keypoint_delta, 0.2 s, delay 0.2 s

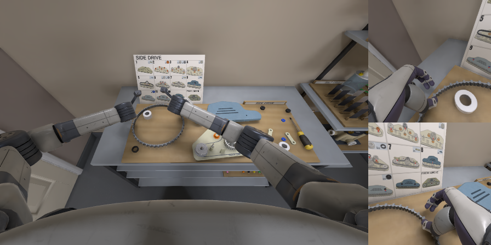R -18 601 525, -25 94 23, 68 0 74, 26, tips 15 26 124, 23 67 125, 6 68 125, -10 40 66, -22 39 59. L -295 602 475, 15 94 30, 89 1 -46, 26, tips 15 -26 124, 24 -67 125, 6 -67 125, -10 -40 66, -22 -39 59. Base. Head 0 54. Camera 676, 0 81 58, 100 0 0

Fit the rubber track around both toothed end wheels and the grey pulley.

R500508501504500503497500497t500500500i500500500m500499501r500500500l501500499 L499508500506499498498500502t500500500i500500500m500500500r500500500l500501500 B500500500 E499500
